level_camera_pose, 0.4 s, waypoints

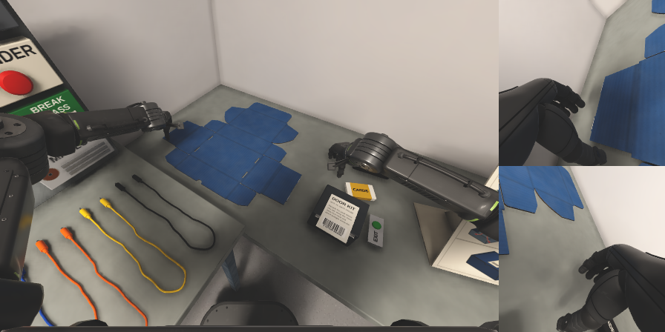R 277 472 398, 14 99 7, -4 -6 100, 62, tips 13 2 105, 18 76 105, 3 77 106, -11 77 102, -23 78 91. L -313 481 582, -17 97 18, 14 21 -97, 61, tips 13 -3 105, 18 -76 106, 3 -77 105, -10 -77 102, -24 -79 90. Base. Head 0 50. Camera 542, 0 77 64, 100 0 0
R569618350514599507496494600062t500500500i500500500m500500500r500500500l500500500 L422620395483597518514521403061t500500500i500500500m500500500r500500500l500500500 B500500500 E500500

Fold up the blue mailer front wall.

R544619366509598518475484596063i500501500l500501500
